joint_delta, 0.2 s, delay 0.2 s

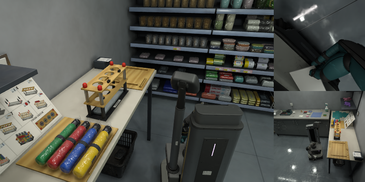R joints 28 61 29 109 -37 51 27, 287 14 250, -91 0 -42, 42 0 -91, 7, tips 12 27 105, 18 46 107, 3 47 104. Torso joints 69. Base. Camera -883 332 1524, 86 6 -51, 6 -100 -2

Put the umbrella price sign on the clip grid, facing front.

R500500500500500500500511t500497500i500509499m500507501 B500500500
